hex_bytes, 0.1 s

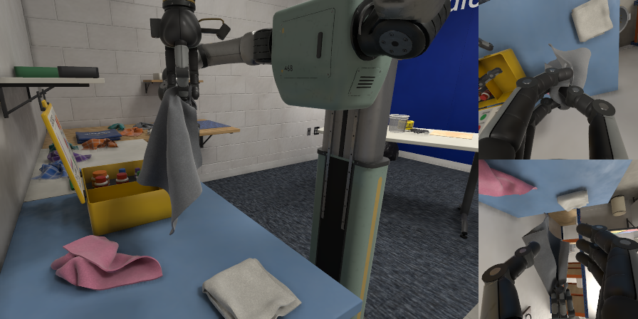R -164 169 732, 27 57 -78, 94 0 33, 49, tips 0 -35 145, 23 33 147, 0 33 146, -23 33 147. L -111 22 557, 0 100 -1, 19 -1 -98, 1, tips 0 9 143, 23 10 142, 0 -10 148, -23 3 143. Base. Camera 412, 0 28 96, 100 -1 0

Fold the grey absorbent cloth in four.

7E88007F97FF7CD8009A08008008008008008008008008008008008007F98077F77F37FD70AFFF800800800800800800800800800800800800800800800
